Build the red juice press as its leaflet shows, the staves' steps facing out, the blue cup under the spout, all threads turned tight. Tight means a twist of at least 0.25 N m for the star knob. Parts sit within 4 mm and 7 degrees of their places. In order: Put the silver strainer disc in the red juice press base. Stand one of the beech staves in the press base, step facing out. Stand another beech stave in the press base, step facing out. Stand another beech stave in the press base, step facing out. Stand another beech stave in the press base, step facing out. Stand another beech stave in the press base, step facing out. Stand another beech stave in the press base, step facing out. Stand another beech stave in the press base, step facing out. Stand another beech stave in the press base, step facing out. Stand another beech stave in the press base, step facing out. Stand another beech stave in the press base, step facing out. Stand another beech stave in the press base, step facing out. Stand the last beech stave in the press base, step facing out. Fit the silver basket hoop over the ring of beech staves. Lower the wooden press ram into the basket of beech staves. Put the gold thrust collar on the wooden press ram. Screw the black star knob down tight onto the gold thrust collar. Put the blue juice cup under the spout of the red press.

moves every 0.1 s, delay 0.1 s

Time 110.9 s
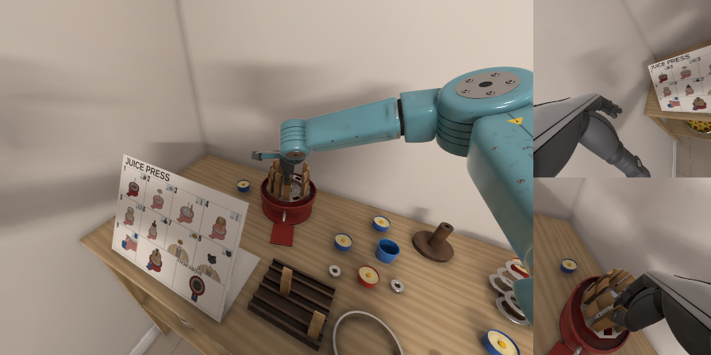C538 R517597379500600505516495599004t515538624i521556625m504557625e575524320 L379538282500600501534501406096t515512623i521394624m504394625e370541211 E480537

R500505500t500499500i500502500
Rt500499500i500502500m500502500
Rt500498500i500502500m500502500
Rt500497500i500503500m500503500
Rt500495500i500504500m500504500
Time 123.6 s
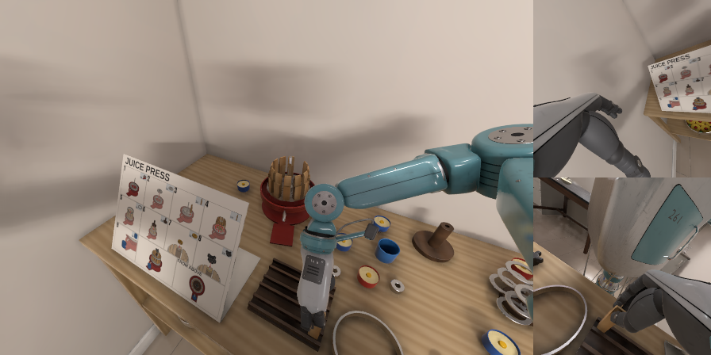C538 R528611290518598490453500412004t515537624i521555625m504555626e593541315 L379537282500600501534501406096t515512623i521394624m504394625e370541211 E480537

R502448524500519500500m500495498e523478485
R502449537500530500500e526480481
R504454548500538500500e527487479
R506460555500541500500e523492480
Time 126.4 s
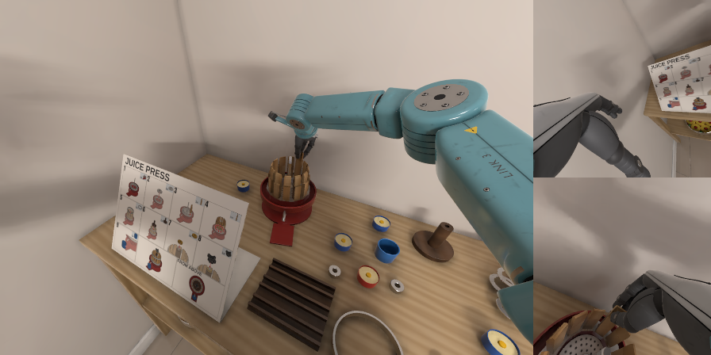C538 R530592406484598514564500577003t515536624i522555626m504555626e564528322 L379537282500600501534501406096t515512623i521394624m504394625e370541211 E480537

hold
hold
hold
R500500500502500498500
R499500500505500494500e499502500
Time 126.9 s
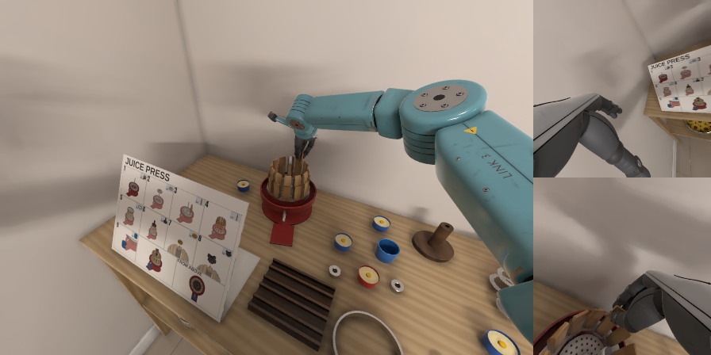C538 R530592406484598514564500577003t515536624i522555626m504555626e565529322 L379538282500600501534501406096t515512623i521394624m504394625e370541211 E480537

R499502499505500494500
R500504499
R500505500
R500506500
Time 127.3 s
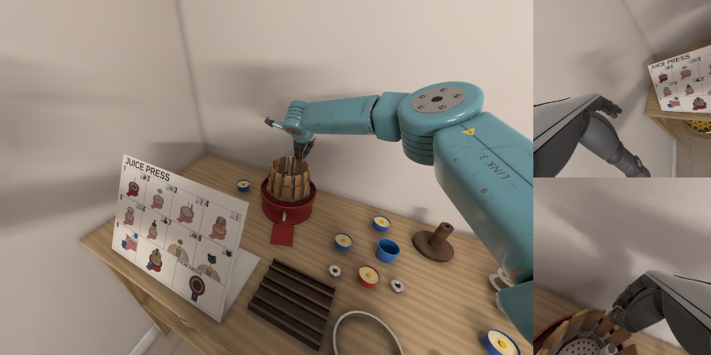C538 R530593406490598519564491577003t515536624i522555626m504555626e564529322 L379537282500600501534501406096t515512623i521394624m504394625e370541211 E480537

R500506500
R500506500
R500506500
R500506500t500508498
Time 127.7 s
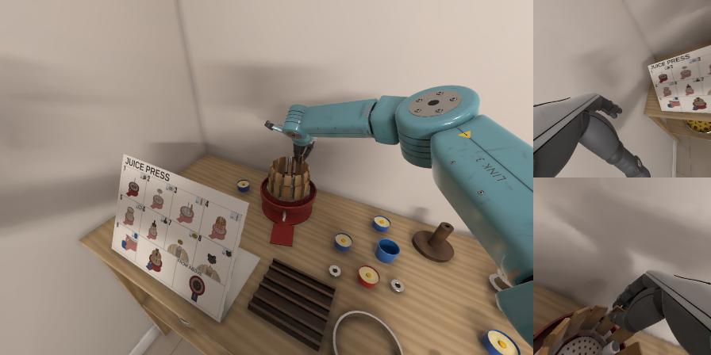C538 R530595406490598519564491577003t515536624i521555626m504555626e564531322 L379537282500600501534501406096t515512623i521394624m504394625e370541211 E480537

R500506500t500504499i500497499m500498499
R500506500t500499500i500501500m500501500
R500504500
R500502500t500499500i500502500m500502500
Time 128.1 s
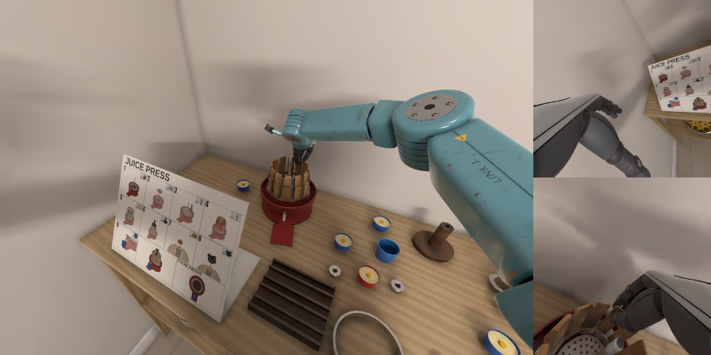C538 R530598406490598519564491577005t515535624i522555626m504555626e564532323 L379537282500600501534501406096t515512623i521394624m504394625e370541211 E480537

Rt500498500i500502500m500502500
Rt500496500i500504500m500504500
Rt500494500i500507500m500507500
Rt500497500
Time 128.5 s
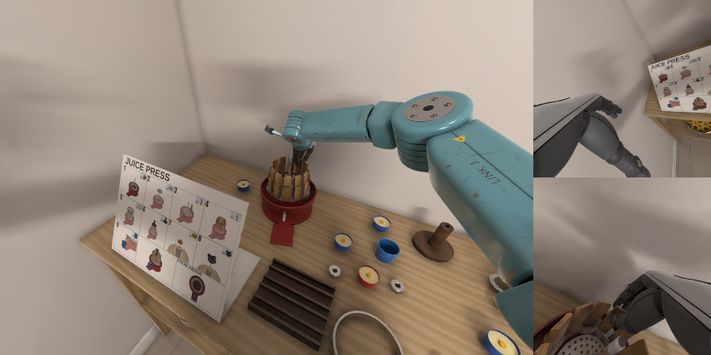C538 R530598406490598519564491577010t515533624i522558626m504558626e564532323 L379537282500600501534501406096t515512623i521394624m504394625e370541211 E480537

Rt500499500
L501500500
R500499500m500500499 L508502502e500496499
R500496500i499499499 L517505505500501500500e500495500
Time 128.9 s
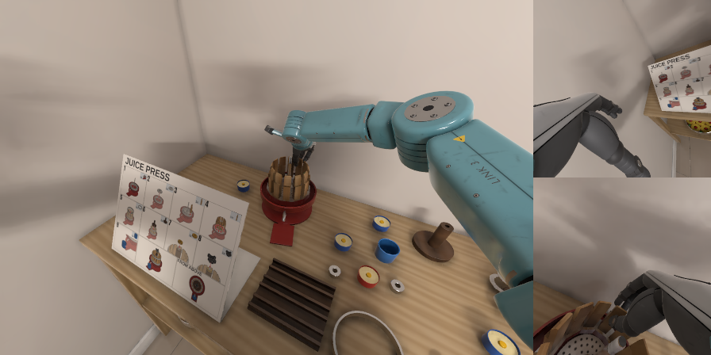C538 R530598406490598519564492577019t515530624i522564626m504564626e564532323 L379537282500600501534501406096t515512623i521394624m504394625e370541211 E480537

R500488500 L532509508500502500500e501496508
R501481498500498500500t500498500i500502500m500502500 L546512512500503500500e502496517
R507475488499488499500 L556515515500504500500e503496524
R515475474497476498500 L559516515500504500500e506492530
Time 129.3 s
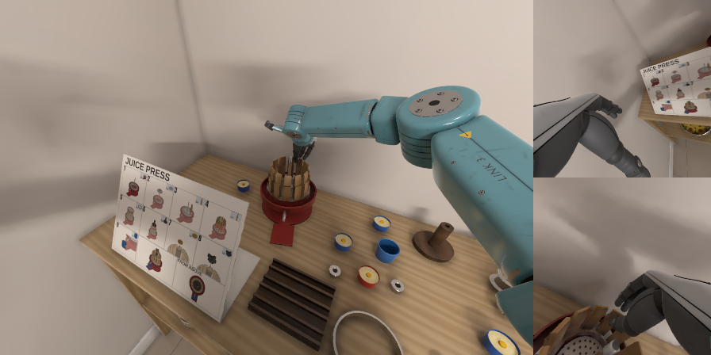C538 R530594405490598519563491577019t515530624i521563625m504564625e565530322 L392541286500600501532501405096t515512623i521394624m504394625e371539214 E480537

R524484458496467498500 L561515515500504500500e508489534
R529495446496463497500e583503467 L561515515500504500500e511488538
R530500440497461497500e581514459 L560516515500504499500e514487540
R530500440498461497500e571516452 L559516516500504499500e518483540
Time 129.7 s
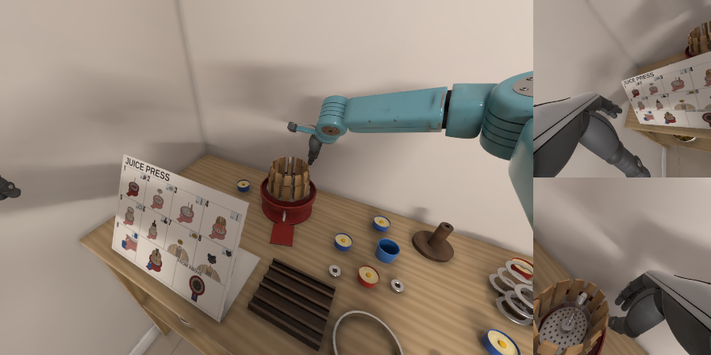C538 R539587389488599510525494597022t515528624i521565626m504565625e593524313 L417548292499600500526501404096t515512623i521394624m504394625e374535229 E480537

R529502439498461496500e560520449 L558516516500503500500e522484543
R530504439498461496500e551525447 L557515515500503500500e528487546
R530509440498460495500 L551514513500503500500e527487538
R529515441499460495500 L542511511500503500500
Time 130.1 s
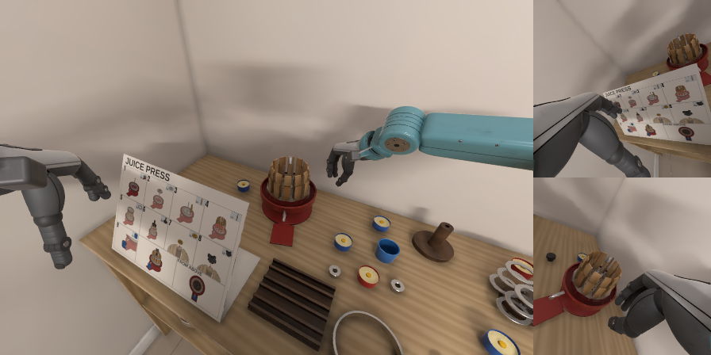C538 R552587363490600502469495595022t515528624i521565626m504565625e619533292 L442555299499600500521500402096t515512623i521394624m504394625e383529248 E480537

R527521442500460496500 L528507507
R526524445500461496500 L517505504500501499500e510497511
R523526452501465497500 L507503502500501499500
R519525460501471497500e506518470 L502500501
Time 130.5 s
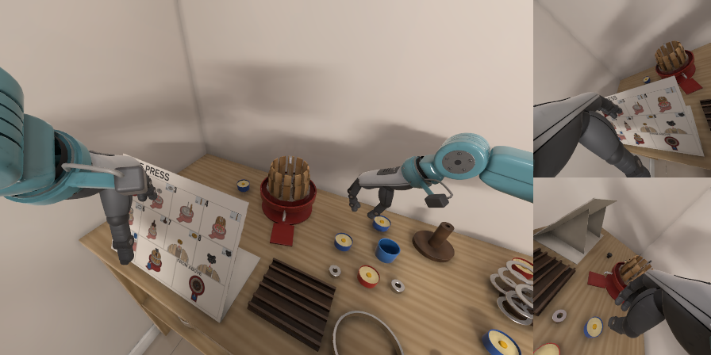C538 R563595339497600499422498563022t515528624i521565626m504565625e630546271 L456558302500600499519499402096t515512623i521394624m504394625e392526257 E480537

R514520472500479498500
R508512484500487499500
R504506492499494499500
hold
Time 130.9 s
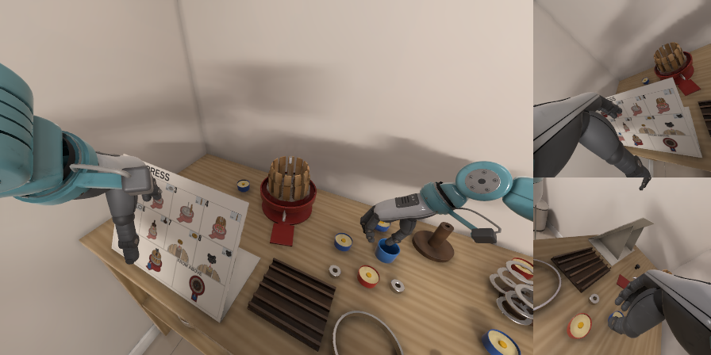C538 R569603327500600501406499535022t515528624i521565626m504565625e632552261 L456558302500600500518500402096t515512623i521394624m504394625e392525257 E480537

hold
hold
B501502497
B507509488
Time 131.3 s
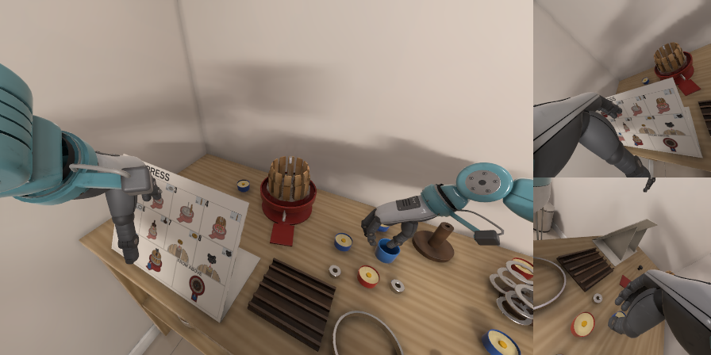C538 R570603326500600500406500533022t515528624i521565626m504565625e632552261 L456558302500600500518500402096t515512623i521394624m504394625e392525257 E480537

B515519475
B522529463
B528537452
B534543444
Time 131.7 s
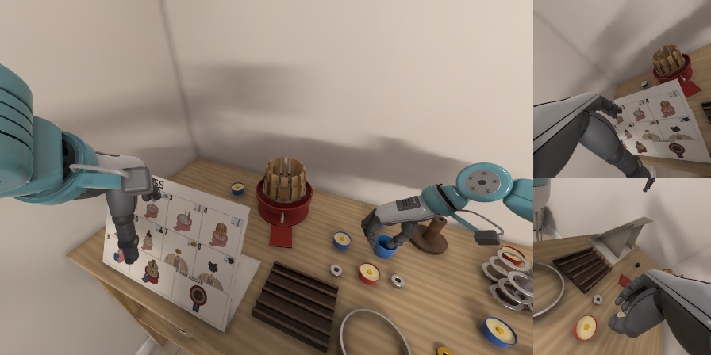C538 R570603326500600500406500534022t515528624i521565626m504565625e632552261 L456558302500600500518500402096t515512623i521394624m504394625e392525257 E480537

B537547439
B538548437
B538547438
B536545441
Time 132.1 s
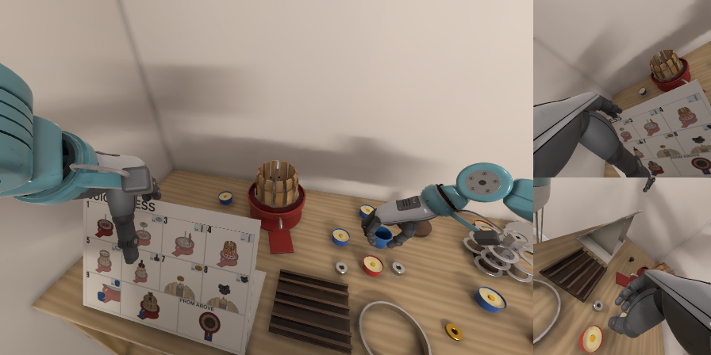C538 R570603326500600500406500534022t515528624i521565626m504565625e632552261 L456558302500600500518500402096t515512623i521394624m504394625e392525257 E480537

B532540447
B527534455
B520526466
B513516478
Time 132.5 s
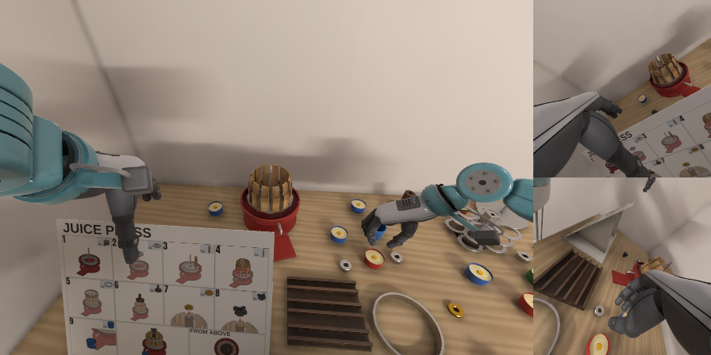C538 R570603326500600500406500534022t515528624i521565626m504565625e634552262 L456558302500600499518499402096t515512623i521394624m504394625e394525255 E480537

B505506491
hold
hold
hold
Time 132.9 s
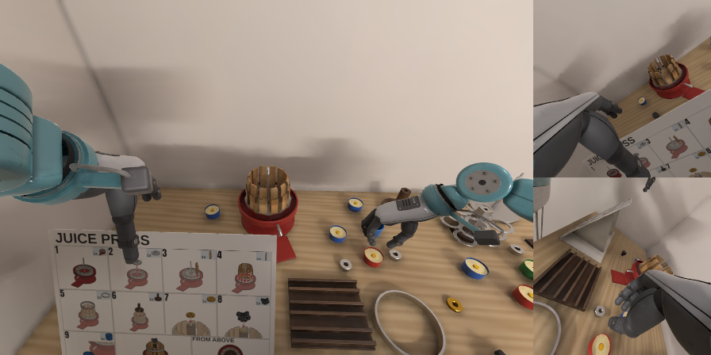C538 R570603326500600500406500534022t515528624i521565626m504565625e632552261 L456558302500600500518500402096t515512623i521394624m504394625e392525257 E480537

hold
hold
hold
E498501
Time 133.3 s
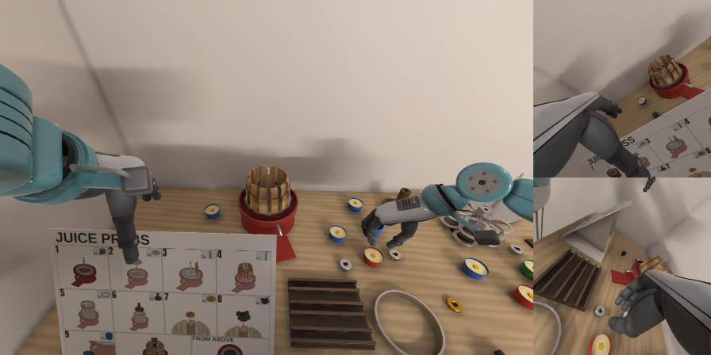C538 R570603326500600500406500534022t515528624i521565626m504565625e632552261 L456558302500600500518500402096t515512623i521394624m504394625e392525257 E480537

E483510
E457527
E431544
E419551
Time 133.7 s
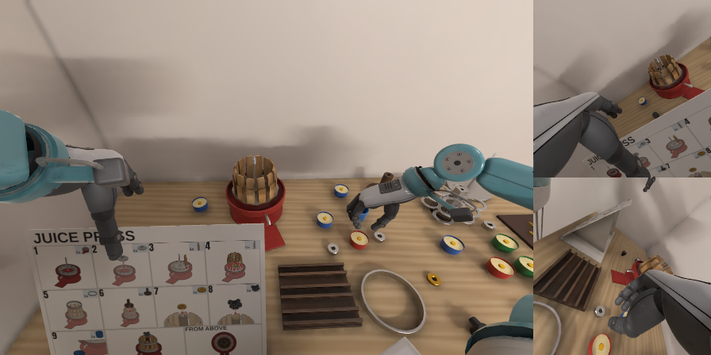C541 R559602333500600500403500523022t515528624i521565626m504565625e628550276 L448557298500600500528500404096t515512623i521394624m504394625e389524246 E474541

E429545
E455528
hold
hold
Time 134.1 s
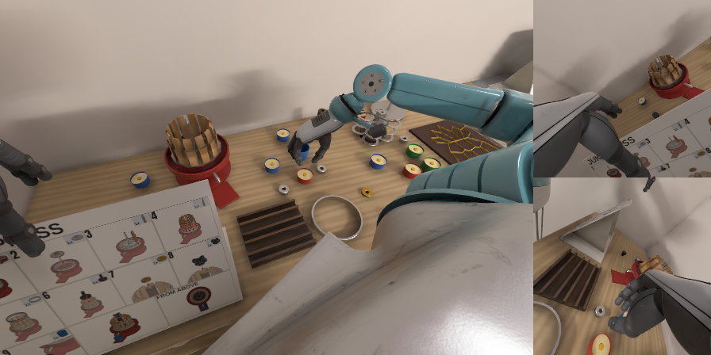C551 R527598348500600500400500495022t515528624i521565626m504565625e609546311 L431553283500600500554500416096t515512623i521394624m504394625e389520217 E458551

hold
hold
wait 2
R503503494500495500500
R507508486500488500500
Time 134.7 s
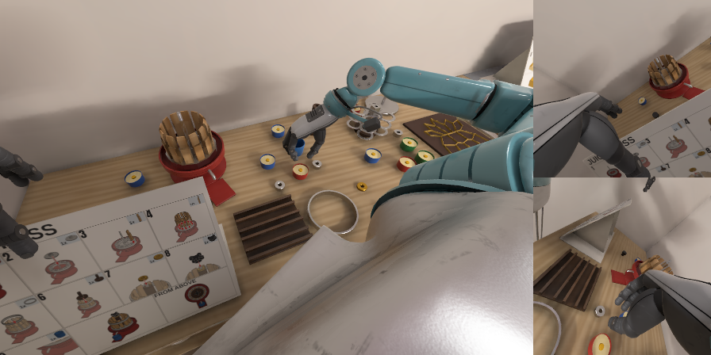C552 R526598348500600500400500494022t515528624i521565626m504565625e608546313 L430553282500600500555500417096t515512623i521394624m504394625e389520215 E457552

R513515474500477500500
R517521463500467500500
R521524456500461500500e503491497
R522526453500458500500e502486501
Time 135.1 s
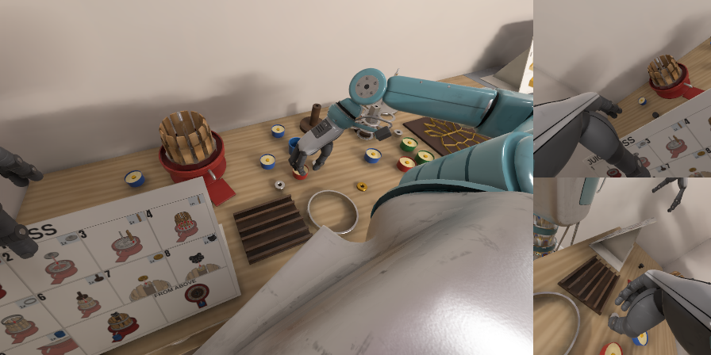C552 R531604338501600500407501463022t515528624i521565626m504565625e610547310 L430553282500600500555500417096t515512623i521394624m504394625e389520215 E457552

R523526453499457500500e499486506
R522526454499458500500e495487511
R519523460499464500500e494487513
R515520469500472500500e492490514
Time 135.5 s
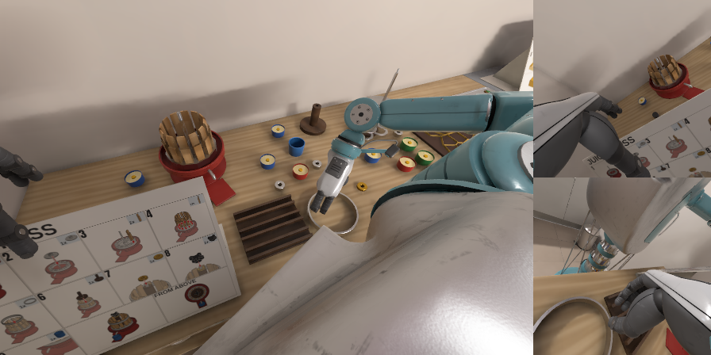C552 R540615318500600500445500417022t515528624i521565626m504565625e610541312 L430553282500600500555500417096t515512623i521394624m504394625e389520215 E457552

R509516482500483500500e492493513
R503512492500492500500e493496510
R501507498e496499506
R500503500e498499503
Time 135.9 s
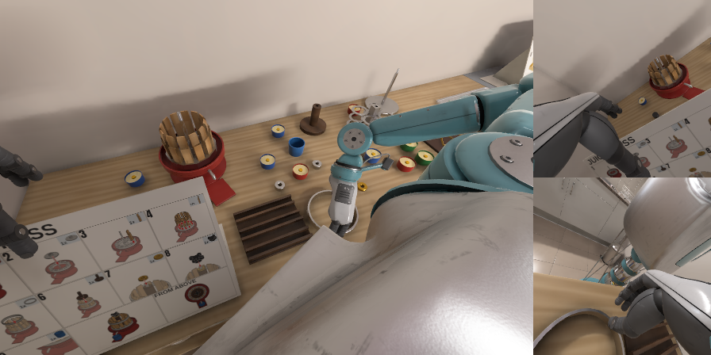C552 R545622309500600500471500404022t515528624i521565626m504565625e606538317 L430553282500600500555500417096t515512623i521394624m504394625e389520215 E457552

R500501500e499499502
hold
hold
hold
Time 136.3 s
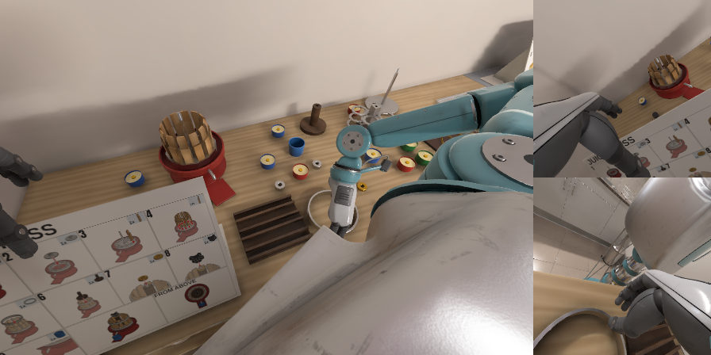C552 R545623309500600500471500404022t515528624i521565626m504565625e606538318 L430553282500600500555500417096t515512623i521394624m504394625e389520215 E457552

R500508500
R500517500t500503500i500496500m500497500
R500519500t500505500i500494500m500495500
R500515500
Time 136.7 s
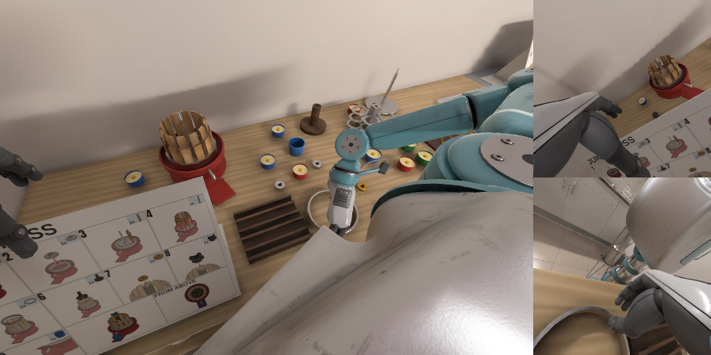C552 R544626309500600500471500404021t515528624i521565626m504565625e604538320 L430553282500600500555500417096t515512623i521394624m504394625e389520215 E457552

R500508500t500504500i500494500m500495500
Rt500504500i500494500m500495500
R500500500i500494500m500495500
Rt500504500i500493499m500495500
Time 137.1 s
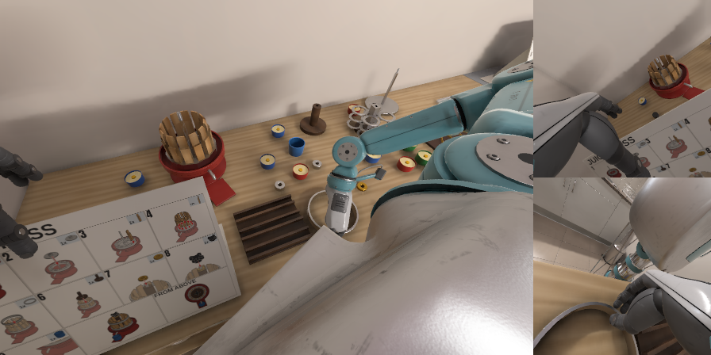C552 R544630309500600500471500404009t515534624i521558626m504559625e602539322 L430553282500600500555500417096t515512623i521394624m504394625e389520215 E457552

Rt500504500m500495500
Rt500504500i500499500m500495500
Rt500506498i499495498m500499499
Rt502517493i498487495m500496497
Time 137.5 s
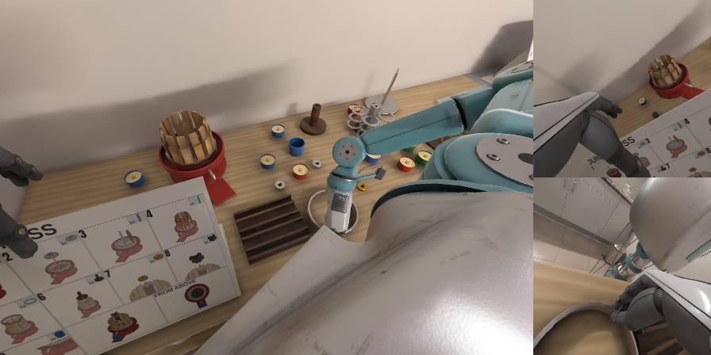C552 R544630309500600500471500404001t515537624i521553626m504554625e602539322 L430553282500600500555500417096t515512623i521394624m504394625e389520215 E457552

Rt503528486i498480490m501492494
Rt504529485i498479489m501491494
Rt504529486i498478489m501490495
R500495500
R500487500i498479490m500491496
R497473502500503500500
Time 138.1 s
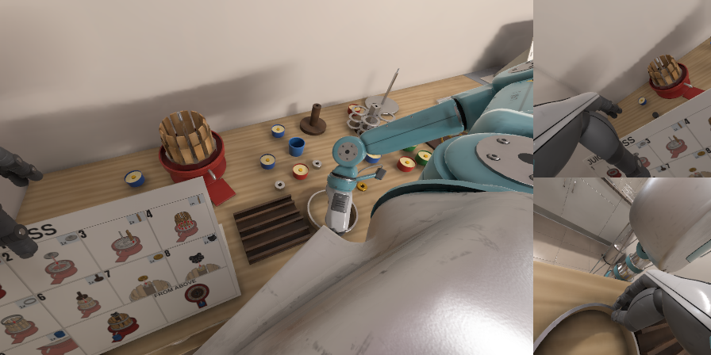C552 R545630309500600500471500404000t515538624i522551625m505553624e602538322 L430553282500600500555500417096t515512623i521394624m504394625e389520215 E457552

R494456504500508500500
R488446509500518500500
R481444516500530500500
R475445521500539500500
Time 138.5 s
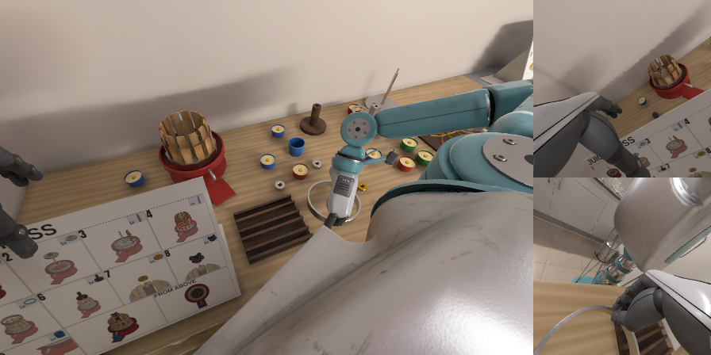C552 R542613311500600500459500409000t515538624i521551625m504553625e609536313 L430553282500600500555500417096t515512623i521394624m504394625e389520215 E457552

R472446523500543499500e510502483
R470448524500545499500e506503490
R470449525500546500500e500501498
R469452525500545500500e496499508
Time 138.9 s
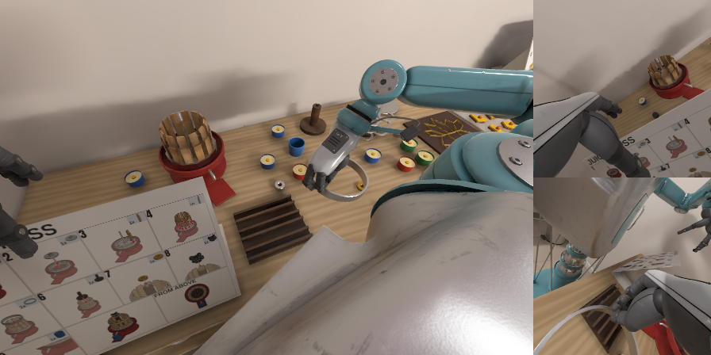C552 R530590320501600500414501449000t515538624i521551625m504553625e613537306 L430553282500600500555500417096t515512623i521394624m504394625e389520215 E457552

R467457527500545500500
R464464530500546500500
R462472531500546500500
R458480534500545500500
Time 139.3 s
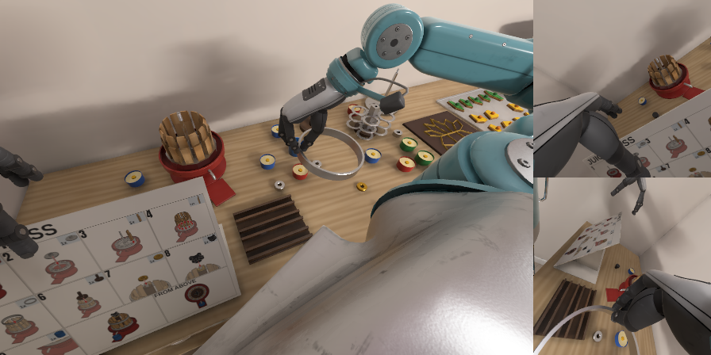C552 R517572332502600500401502512000t515538624i521551625m504553625e608535314 L430553282500600500555500417096t515512623i521394624m504394625e389520215 E457552

R455488537500545500500
R452495540500546500500
R450499541501546500500e426494546
R450500541501546500500e419491536
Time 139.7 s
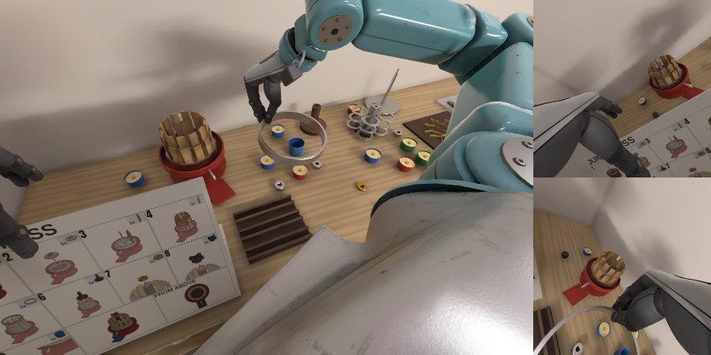C552 R498566347501600498429502570000t515538624i521551625m504553625e587532335 L430553282500600500555500417096t515512623i521394624m504394625e389520215 E457552

R450501541500546499500e417490526
R451502541500545499500t505531485i498481490
R452502541500544499500
R456502537500541499500
